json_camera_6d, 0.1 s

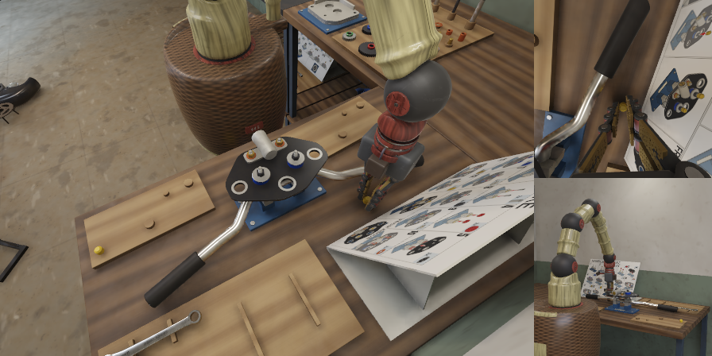R 223 40 613, 6 57 82, 72 54 -43, 13. Camera 1422, -7 -57 -82
{"arm": {"position": [0.223, 0.040, 0.613], "rotation": [0.687, -0.620, 0.380, 0.724, 0.538, -0.432], "gripper": 0.013}}

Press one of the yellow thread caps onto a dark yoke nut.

{"arm": {"position": [0.215, 0.011, 0.573], "rotation": [0.687, -0.620, 0.379, 0.724, 0.537, -0.433], "gripper": 0.000}}
